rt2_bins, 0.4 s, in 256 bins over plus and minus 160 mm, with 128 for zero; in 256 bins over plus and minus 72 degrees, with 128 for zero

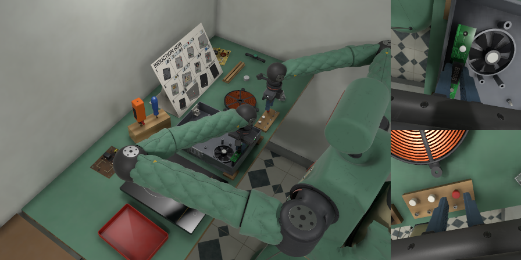R 524 -399 61, 0 0 -100, 11 -99 0, 27. L 475 -88 66, 0 0 -100, 99 12 0, 15. Base. Camera 1 787 1289, 42 -51 -75, -76 -64 0

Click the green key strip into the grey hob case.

0 128 128 128 128 128 128 192 128 128 120 128 128 128 254 128 128 128
